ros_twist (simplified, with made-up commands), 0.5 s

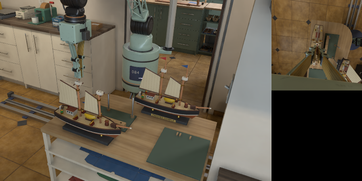R 837 -184 1142, 0 -1 -100, -96 28 0, 4. Base. Camera 1814 217 1635, -87 -12 -49, -16 99 4

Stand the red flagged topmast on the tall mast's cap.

twist: {linear: {x: 0.000, y: 0.000, z: -0.019}, angular: {x: 0.00, y: 0.00, z: 0.00}}
gripper: {position: 0.000}
cmd_vel: {linear: {x: 0.000, y: 0.000}, angular: {z: 0.000}}
